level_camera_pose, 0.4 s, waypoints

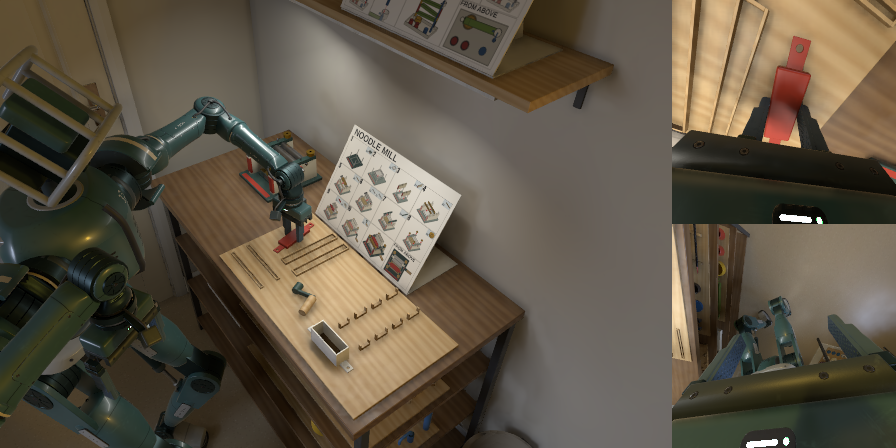R -332 740 510, -1 100 0, -39 0 -92, 110. L -126 1029 1145, 0 100 0, -77 0 64, 37. Base. Camera 1854, 0 65 76, 100 0 0
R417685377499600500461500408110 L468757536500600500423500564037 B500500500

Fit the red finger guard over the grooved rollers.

L468752537500600500424500565000
